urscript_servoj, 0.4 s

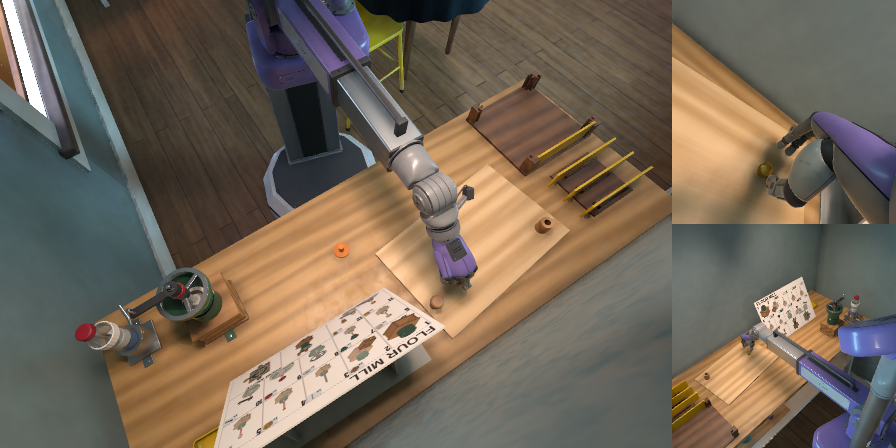R joints -14 87 194 1 -50 -1, 806 211 66, 0 0 -100, 97 26 0, 38, tips 15 21 122, 24 74 123, 6 74 123, -9 31 79, -18 32 70. Torso joints 642. Base. Camera 980 -52 843, -42 4 -91, 25 97 -8
servoj([-0.2496, 1.5186, 0.194, 0.0110, -0.8733, -0.0194])
rq_move(151)
set_thumb([0.015, 0.021, 0.122])
set_index([0.024, 0.074, 0.123])
set_middle([0.006, 0.074, 0.123])
set_ring([-0.009, 0.031, 0.079])
set_little([-0.018, 0.032, 0.070])
set_torso([0.642])
set_base([0.000, 0.000, 0.0000])

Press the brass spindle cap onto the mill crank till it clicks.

servoj([-0.2502, 1.5002, 0.195, 0.0107, -0.8550, -0.0192])
rq_move(150)
set_thumb([0.015, 0.020, 0.122])
set_index([0.024, 0.075, 0.123])
set_ring([-0.009, 0.031, 0.078])
set_little([-0.018, 0.032, 0.071])
set_base([0.000, 0.000, 0.0004])
